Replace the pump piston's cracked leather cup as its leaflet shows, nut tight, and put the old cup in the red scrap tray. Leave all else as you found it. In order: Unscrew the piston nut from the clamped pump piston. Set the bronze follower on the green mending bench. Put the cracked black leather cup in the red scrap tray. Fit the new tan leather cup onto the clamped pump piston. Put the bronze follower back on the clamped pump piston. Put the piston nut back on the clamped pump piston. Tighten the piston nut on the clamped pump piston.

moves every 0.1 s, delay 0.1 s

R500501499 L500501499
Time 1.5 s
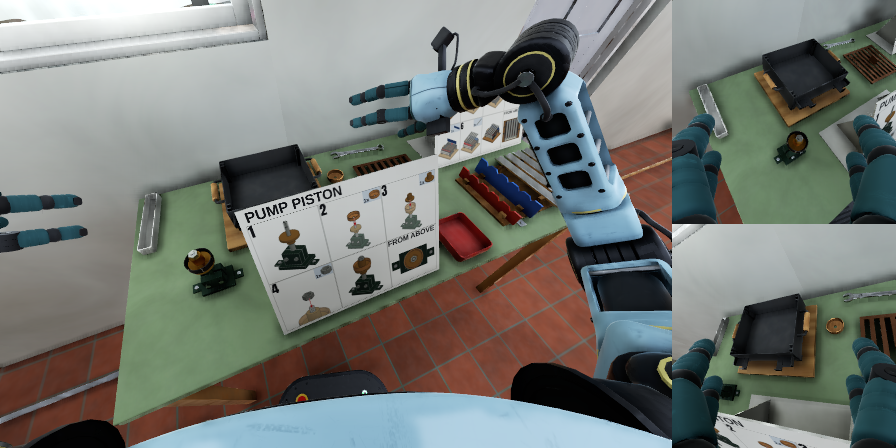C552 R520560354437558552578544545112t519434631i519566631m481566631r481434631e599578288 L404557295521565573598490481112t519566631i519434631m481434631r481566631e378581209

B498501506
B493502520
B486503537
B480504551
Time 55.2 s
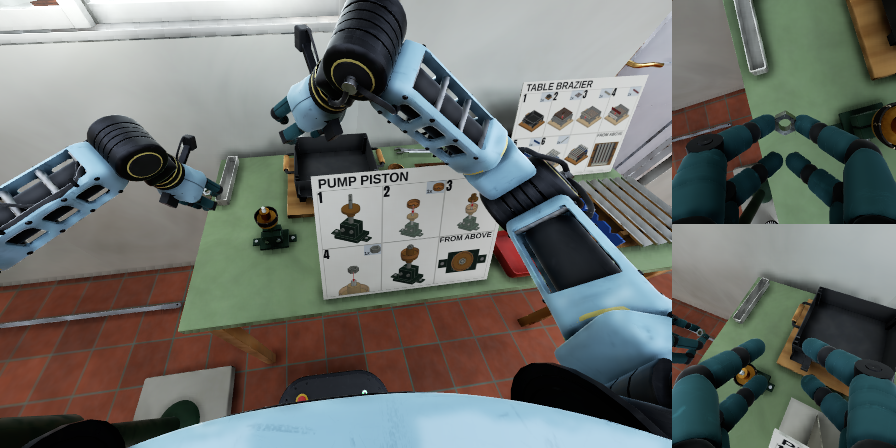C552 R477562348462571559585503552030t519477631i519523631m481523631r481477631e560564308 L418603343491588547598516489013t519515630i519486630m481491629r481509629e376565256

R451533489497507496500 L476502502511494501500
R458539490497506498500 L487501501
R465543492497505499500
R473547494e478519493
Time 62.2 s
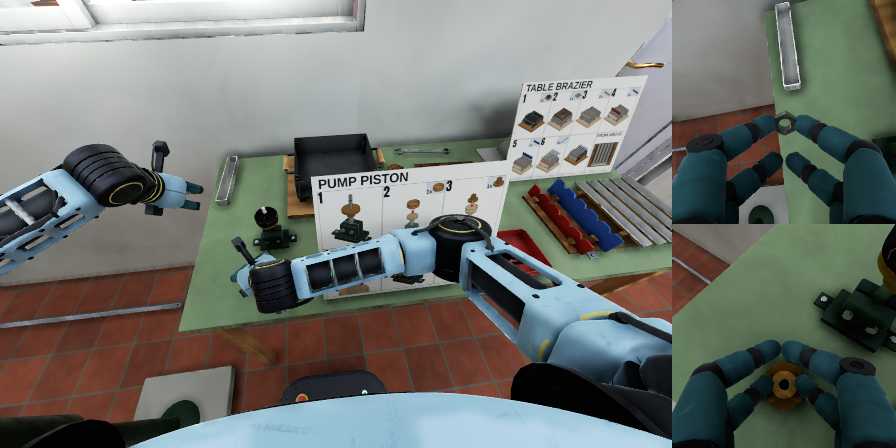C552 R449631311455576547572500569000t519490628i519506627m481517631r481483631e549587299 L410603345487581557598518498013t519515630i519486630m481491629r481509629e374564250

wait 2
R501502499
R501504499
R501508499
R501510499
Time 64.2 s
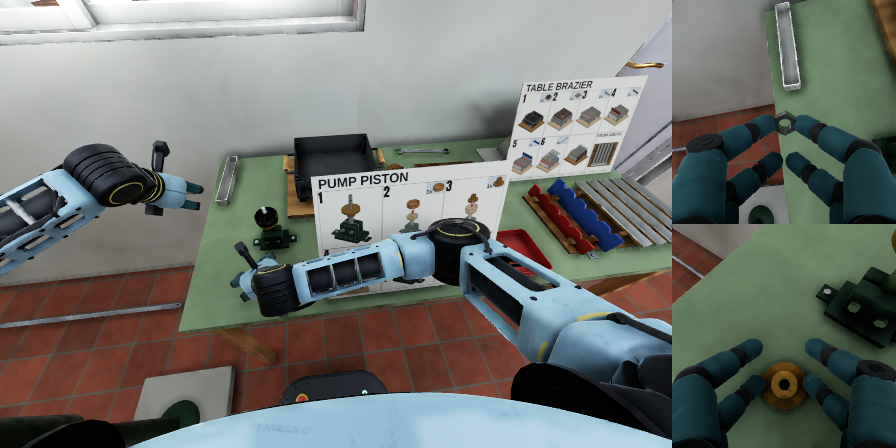C552 R449635311455576547572500569034t519475631i519525631m481525631r481474631e549588299 L410603345487581557598518498013t519515630i519486630m481491629r481509629e374564250

R501476501500501500500t500494500i500506500m500506500r500494500
R501465504500504500500t500482500i500517500m500518500r500483500 Lt500496499i500504499
R502456508500507500500
R502449514500512499500
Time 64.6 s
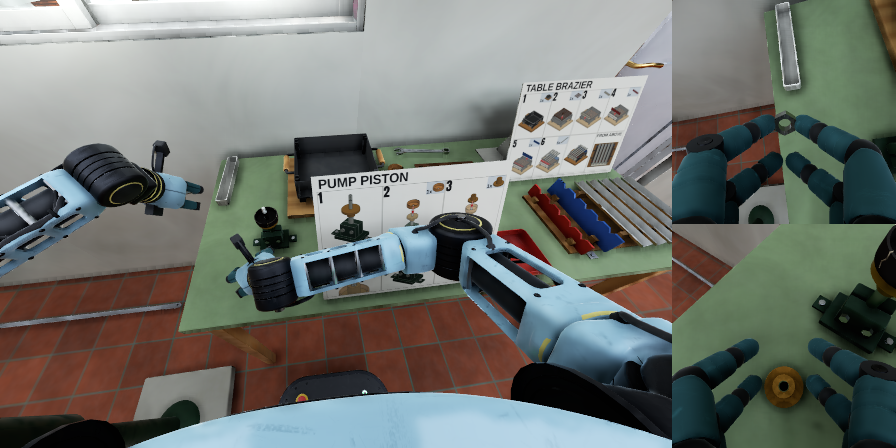C552 R449626311456576548574500567055t519464631i519534632m481535632r481465632e548584301 L409603345487581557598518498013t519515630i519486631m481491629r481509629e374564250

R503445520499516499500
R503447526499518499500t500499500
R504453532499518499500e485469509
R505465538499514499500i500501500e490472508
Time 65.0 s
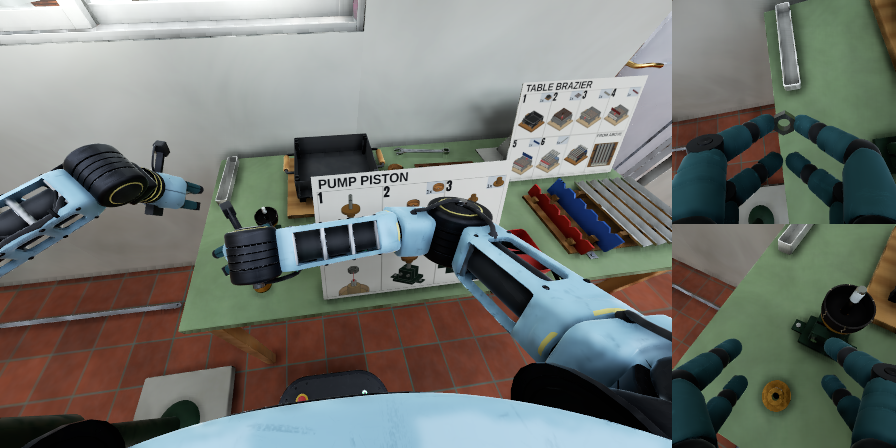C552 R450608319465577554584500554069t519457631i519542631m481543631r481458631e543576304 L410603345487581557598518498013t519515630i519485631m481491629r481509629e374564250

R506476543499510499500 Li500506498
R506488546500506500500
R506498545
R505509538
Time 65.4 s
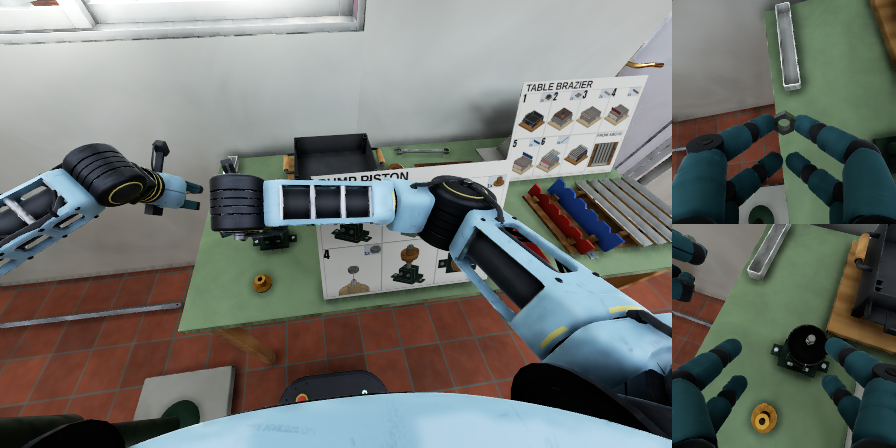C552 R452600333472578556590500544069t519457631i519542631m481543631r481458631e543570305 L410603345487581557598518498013t519515630i519485631m481491629r481509629e374564250

R504517529
R503524519
R503527511
R502525505
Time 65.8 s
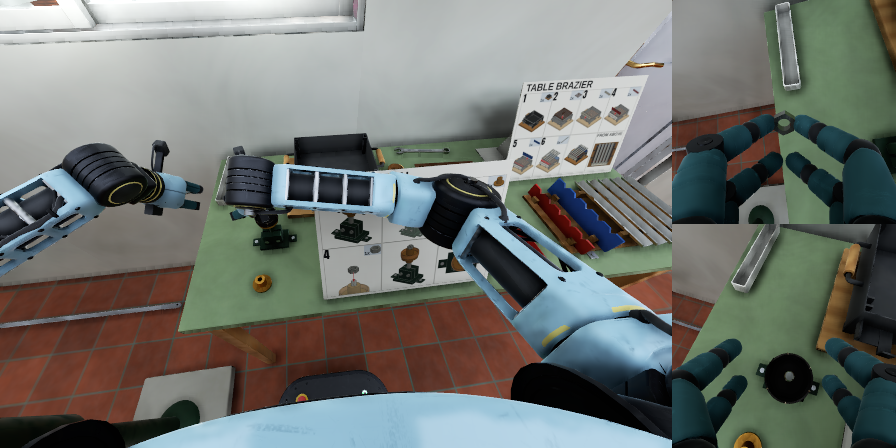C552 R453606343473578557590500543069t519457631i519542631m481543631r481458631e544572305 L410603345487581557598518498013t519515630i519485631m481491629r481509629e374564250

R502520502
R501514500
R501509499
hold
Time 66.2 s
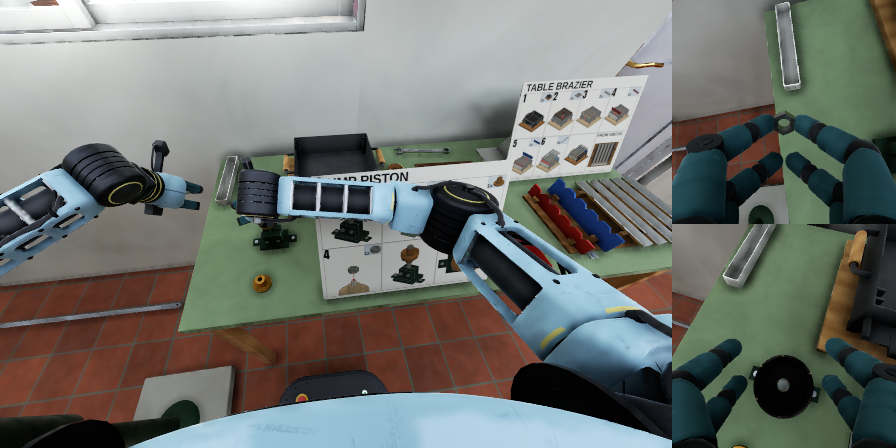C552 R453612344473578557590500543069t519457631i519542631m481543631r481458631e544574305 L410603345487581557598518498013t519515630i519485631m481491629r481509629e374564250

hold
hold
hold
Rt500511500i500490500m500489500r500510500
Rt500504500i500495500m500495500r500505500
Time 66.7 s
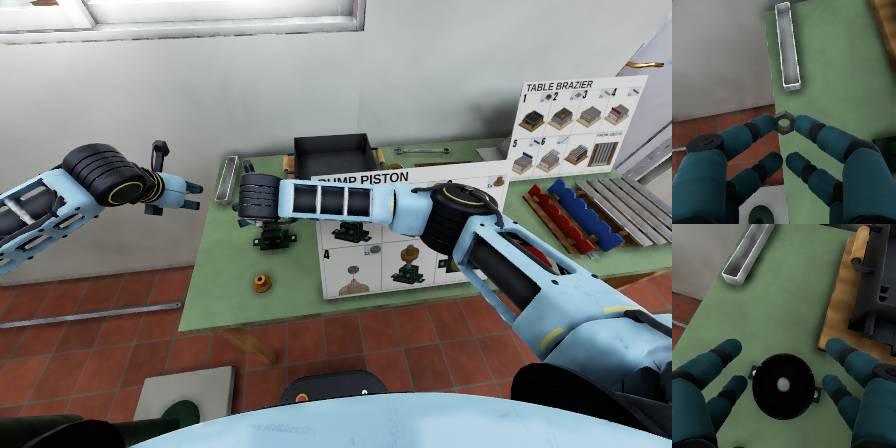C552 R453613344472577557590500543066t519459631i519541631m481541631r481459631e544574304 L410603345487581557598518498013t519515630i519485631m481491629r481509629e374564250

Rt500503500
Rt500504500i500495500m500495500r500505500
Ri500495499r500505499
Ri500496500r500504500
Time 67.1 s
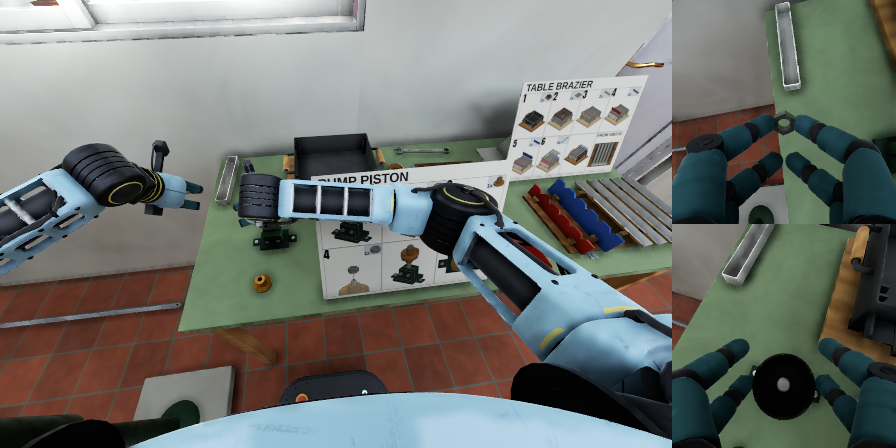C552 R453613344472577557590500543052t519466631i519534631m481535631r481465631e544574304 L410603345487581557598518498013t519515630i519485631m481491629r481509629e374564250

Ri500497499m500496499r500504499
Rt500504499i500493499m500491499r500509499
R501499499t500507499i500488498m500486498r500514498
R501496499t500499500i500501501m500497500r500502500
R501490500t500497501i500505501r500502500
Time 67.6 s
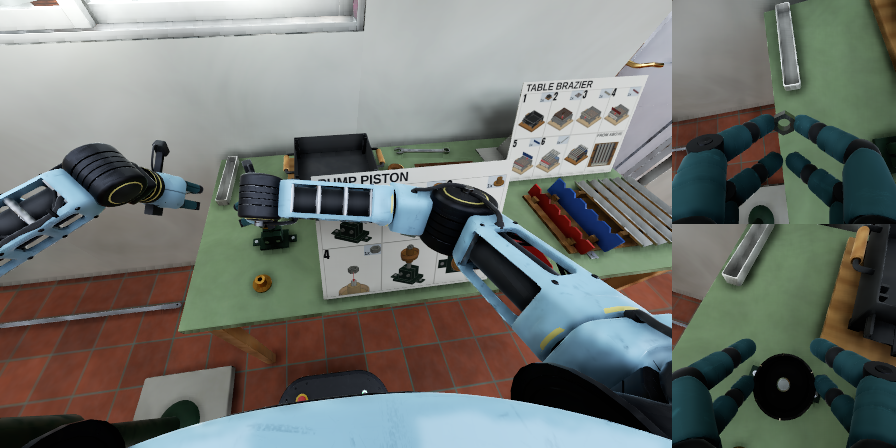C552 R453613344472577557590500543041t519470631i519528630m481534631r481466631e544574304 L410603345487581557598518498013t519515630i519485631m481491629r481509629e374564250

R501483500
R500476499t500499500m500496500
R500471499r500504500
R500464499r500505500
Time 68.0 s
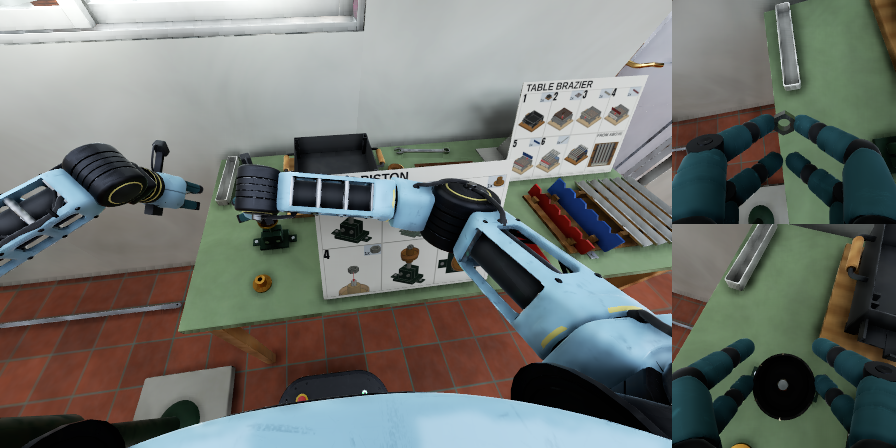C552 R453607344472577557590500543048t519468631i519532631m481535631r481465631e544571305 L410603345487581557598518498013t519515630i519485631m481491629r481509629e374564250

R501458498m500495499
R501449498m500494499
R501441498r500506499e493475503
R505435498m500494499
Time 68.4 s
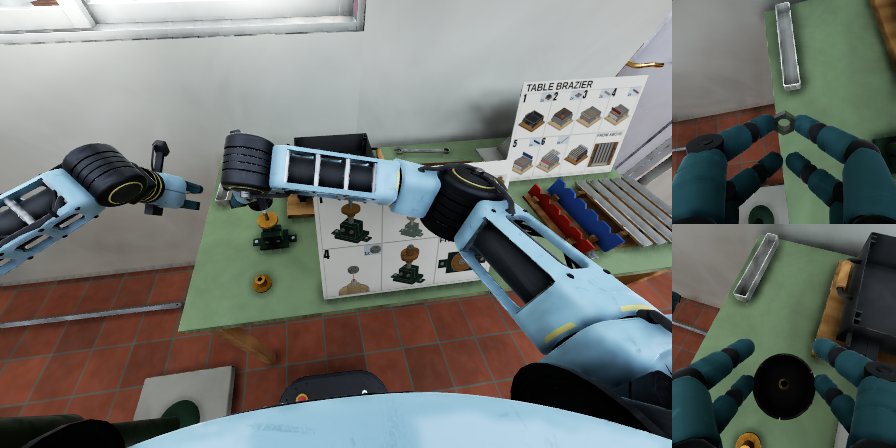C552 R453592344472577557590500543048t519468631i519532631m481534631r481465631e543564307 L410603345487581557598518498013t519515630i519485631m481491629r481509629e374564250

R513431498501500500500r500507499
R526432499502501501500m500493499
R541435501504502502500r500507499
R557444503505503502500m500492499
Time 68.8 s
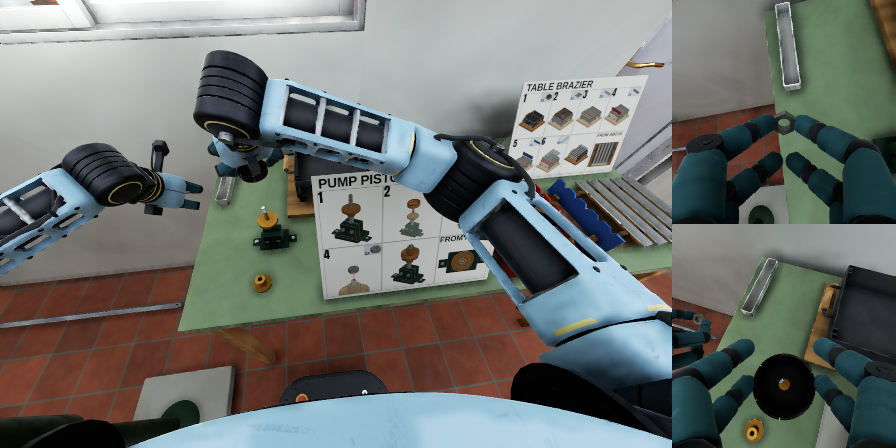C552 R456572344472577558590500543048t519468631i519532631m481534631r481466631e544556308 L410603345487581557598518498013t519515630i519485631m481491629r481509629e374564250

R571455505505505501500r500508499e550492503
R582469507504508501500e560498499
R589482509503511501500m500491499e565505495
R594492510503513500500r500509499e571507488
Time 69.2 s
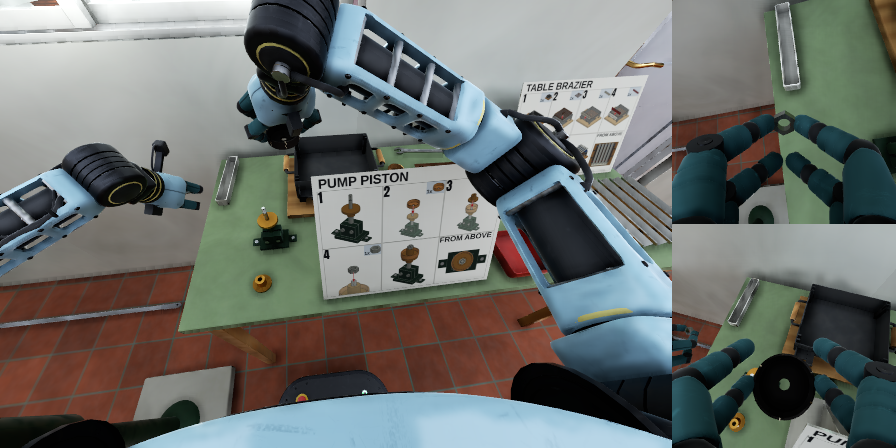C552 R481554346474572564593500538048t519468631i519532631m481534631r481466631e565552308 L410603345487581557598518498013t519515630i519485631m481491629r481509629e374564250

R597497511503514500500e571510480
R598499511502514500500m500490499e570511474
R598500510502514500500r500510499
R598501508502514499500
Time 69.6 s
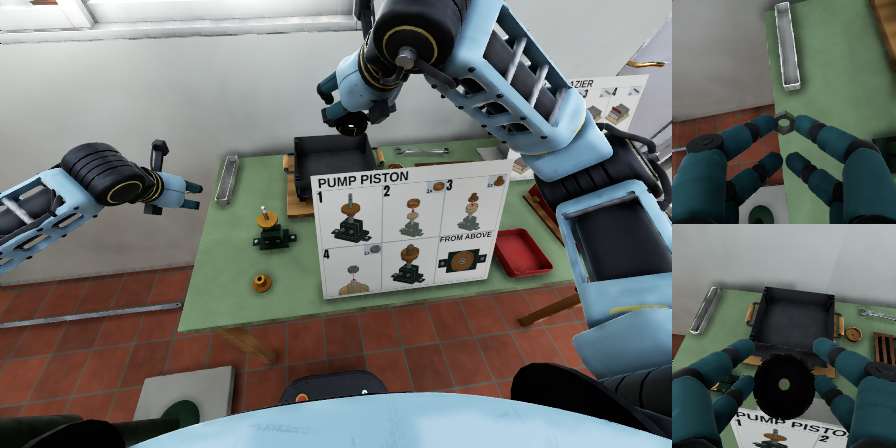C552 R512552349482570569597501524048t519468631i519532631m481534631r481466631e588556300 L409603345487581557598518498013t519515630i519485631m481491629r481509629e374564250

R598501506501514499500m500490498
R599502502500515499500m500489498r500511498
R598502498499515500500
R598503494498515499500
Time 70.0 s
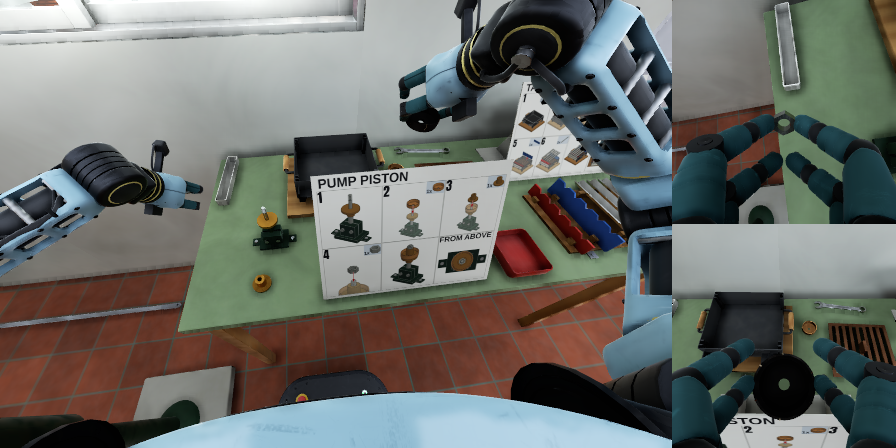C552 R544552351493569572600501509048t519468631i519532631m481534631r481466631e609557283 L409603345487581557598518498013t519515630i519485631m481491629r481509629e373564250

R598503492498515499500m500488498
R597503491497515499500r500512498
R596503490497515499500
R593507489497515500500
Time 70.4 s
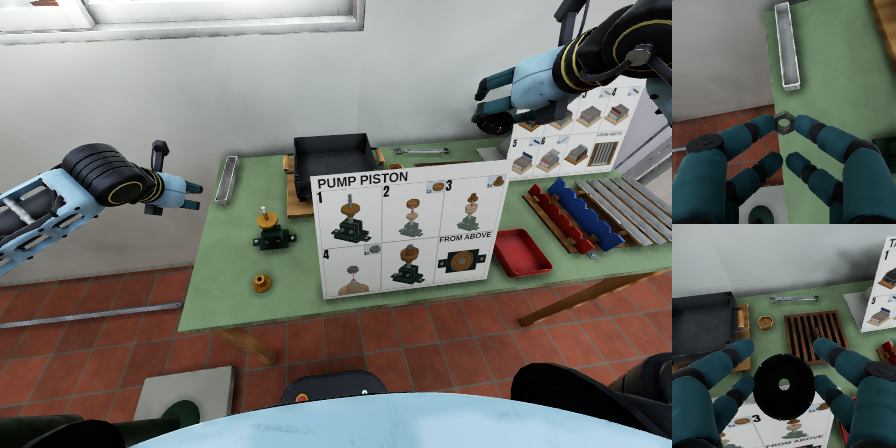C552 R577553349505571571600501492048t519468631i519532631m481534631r481466631e621552260 L409603345487581557598518498013t519515630i519485631m481491629r481509629e373564250

R588516486497515500500m500487498r500513498
R579528483497516500500
R570540480497517500500e499478448
R558552478497516500500
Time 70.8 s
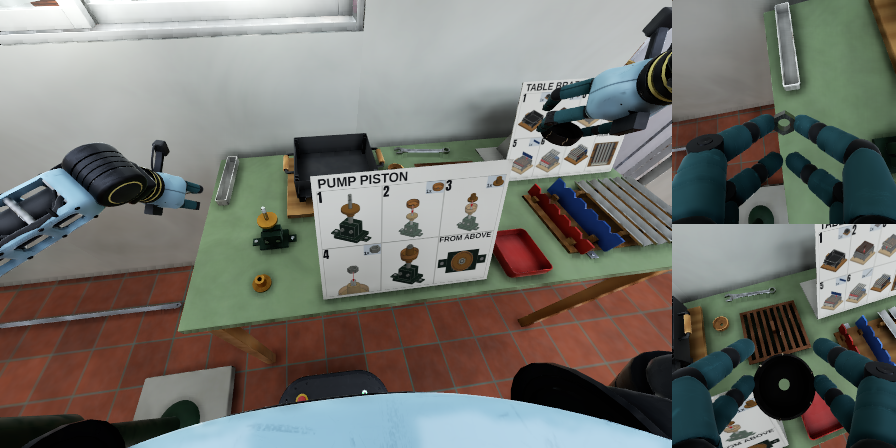C552 R606559345516573566597501475048t519468631i519532631m481534631r481466631e623543239 L409603345487581557598518498013t519515630i519485631m481491629r481509629e373564251

R545562477496514500500m500486498r500514498
R530570478496511501500
R516576480497508501500
R505579482498506501500m500485498
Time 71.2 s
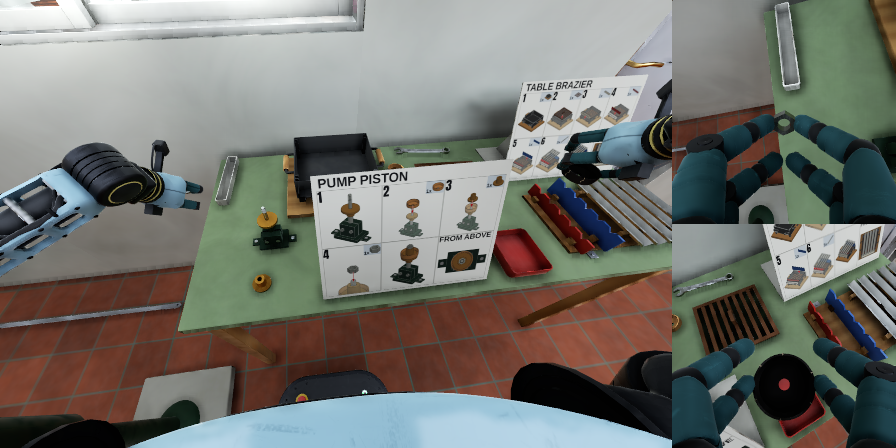C552 R620576339525575561592500462048t519468631i519532631m481534631r481466631e622539231 L409603345487581557598518498013t519515630i519485631m481491629r481509629e373564251

R499580483498504501500r500515498
R496577484498503501500e503508507
R495572487
R495563490499502500500
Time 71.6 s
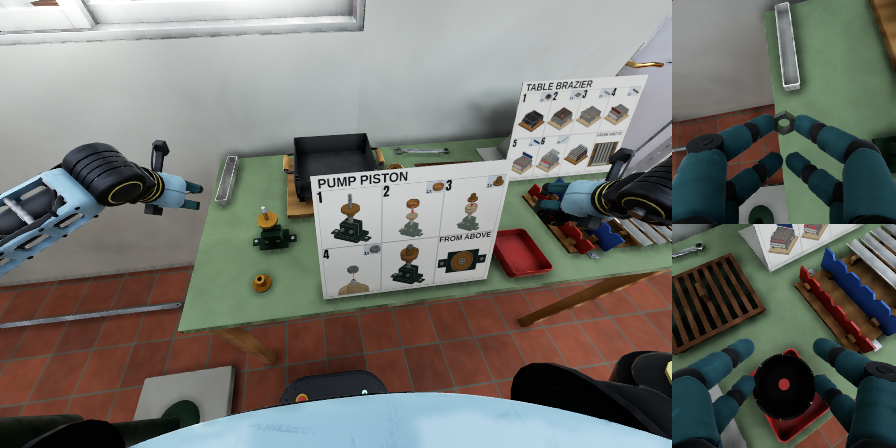C552 R621606333528577557590500456048t519468631i519532631m481534631r481466631e622540231 L409603345487581557598518498013t519515630i519485631m481491629r481509629e373564251

R495553494499501500500m500484497r500515497
R495541496r500516497
R497529498
R498518498m500483497
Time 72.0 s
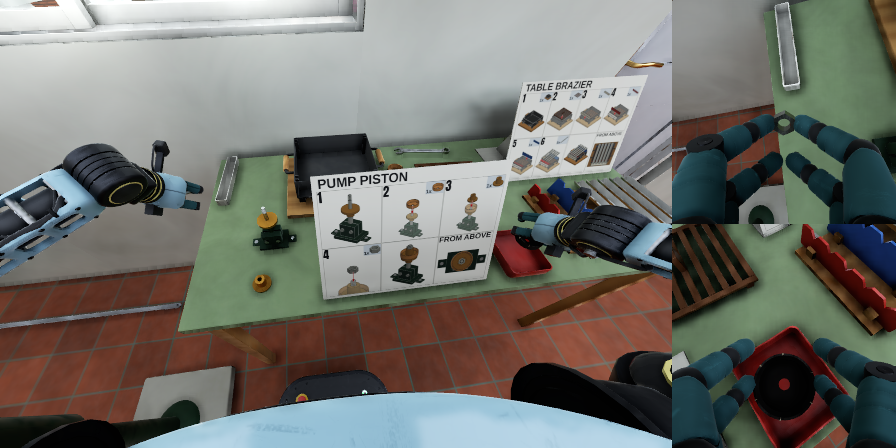C552 R620623331529578556589500455048t519468631i519532631m481534631r481466631e623544236 L409603345487581557598518498013t519515630i519485631m481491629r481509629e373564250

hold
hold
Rm500483496r500517497
hold
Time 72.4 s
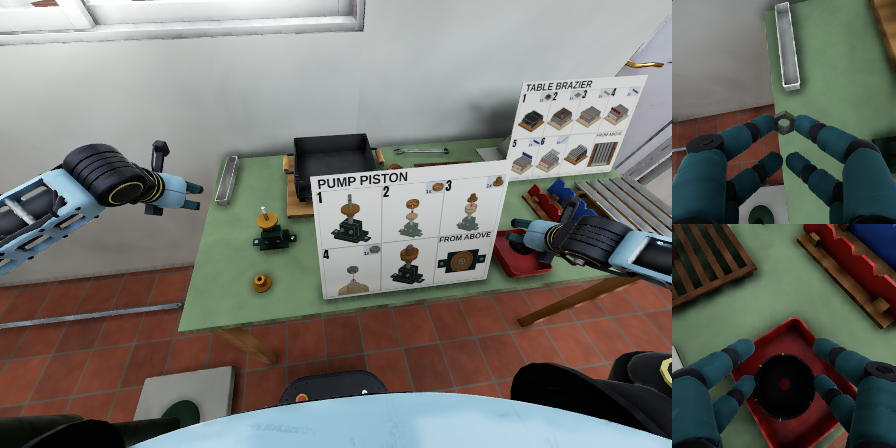C552 R619626331528578556589500455048t519468631i519532631m481533631r481466631e623545237 L409603345487581557598518498013t519515630i519485631m481491629r481509629e373564251

Rm500482496
Rr500517496
hold
Rm500482496r500518496
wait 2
R501502501m500481496
R504504503
R507508505r500519496 Lt500498500i499507498
R509513506
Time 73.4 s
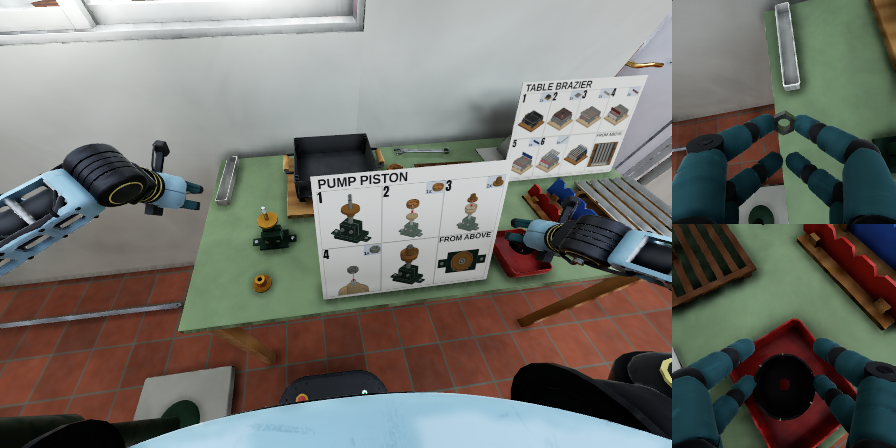C552 R620627332529578556589500455048t519468631i519532631m481533631r481466631e624545238 L409603345487581557598518498013t519515631i519485631m481491629r481509629e373564251

R507519504
R505522502m500480496
R502522500 Lt500496498i499505498
R500518500r500520496
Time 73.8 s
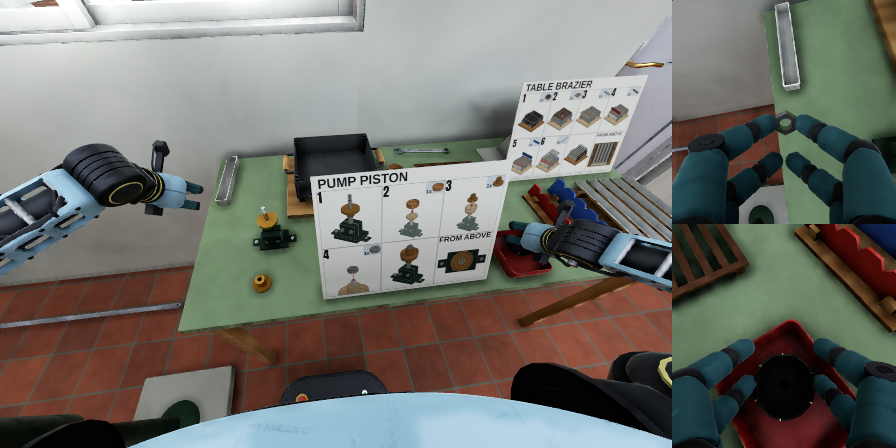C552 R622633333528578556589500455048t519468631i519532631m481533631r481467631e624547240 L409603345487581557598518498013t519516631i519486631m481491629r481509629e373564251

R500513499
R500508499
Rm500479495
hold
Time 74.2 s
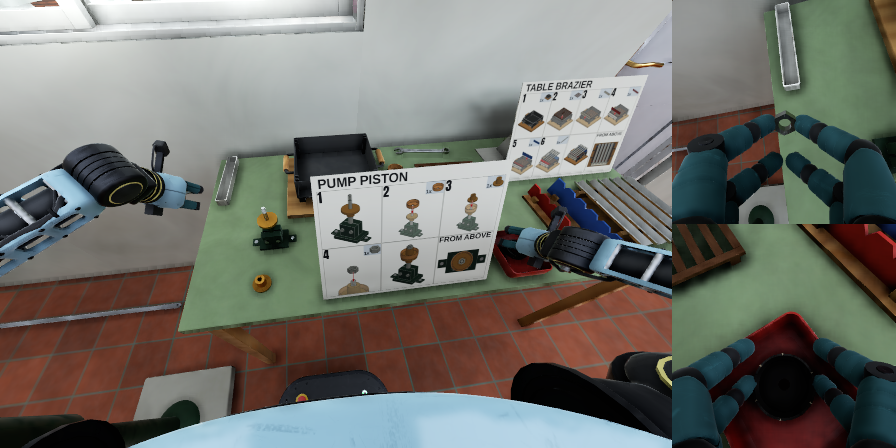C552 R622637333528578556589500455048t519468631i519532631m481533631r481467631e624549243 L409603345487581557598518498013t519515630i519486631m481491629r481509629e373564251

hold
R500501499t500494500i500506500m500485497r500515497
Rt500492500i500508500m500488498r500512498
Rm500489498r500511498
Rm500490498r500510498
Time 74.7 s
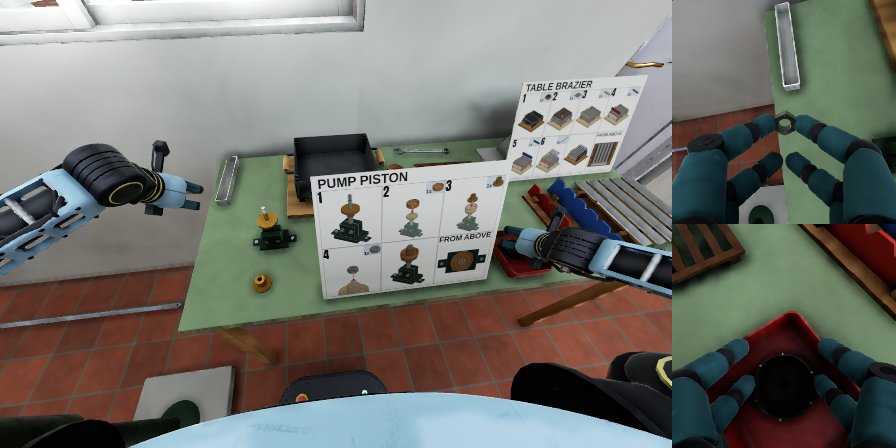C552 R622637333528578556589500455061t519461631i519538631m481534631r481466631e624549243 L409603345487581557598518498013t519515630i519486631m481491629r481509629e373564251

Rm500491498r500509498
Rm500492499r500508499
Rm500493499r500507499
Rm500494499r500505499
R500500500m500495499r500504499
R500497500m500496499r500503499
R500492500m500497500r500503500
R500483500m500498500r500502500
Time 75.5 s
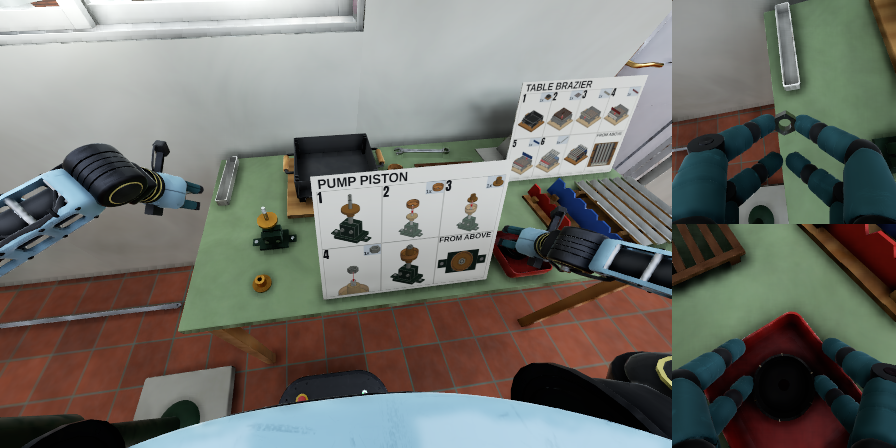C552 R622636333528578556589500455064t519460631i519540631m481534631r481465630e624549242 L409603345487581557598518498013t519515630i519486631m481491629r481509629e373564251

R499474501t500497500i500503500m500502500r500498500
R499466506500498500500m500504500r500497500
R497462514501494500500m500505501r500496501
R495463527501487500500m500506501r500495501
